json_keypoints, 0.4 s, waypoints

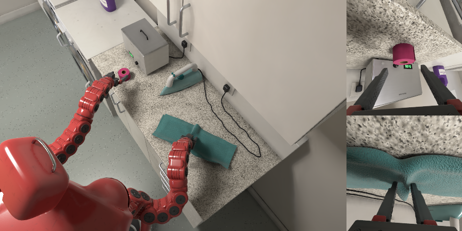R 575 -425 20, 62 -18 -76, 28 96 0, 31. L 865 60 85, 82 -9 -56, 11 99 0, 80. Camera 14 -415 1290, 47 8 -88, 18 -98 0
{"right": {"points": [499.9, -402.8, 111.4, 567.6, -449.4, 20.3, 581.9, -400.4, 20.2]}, "left": {"points": [766.2, 70.7, 153.1, 870.0, 109.8, 85.5, 859.5, 10.8, 85.3]}}

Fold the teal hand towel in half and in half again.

{"right": {"points": [502.5, -397.5, 107.8, 572.2, -434.4, 16.0, 581.2, -403.8, 16.0]}, "left": {"points": [766.6, 70.2, 153.1, 870.4, 109.2, 85.4, 859.8, 10.3, 85.2]}}
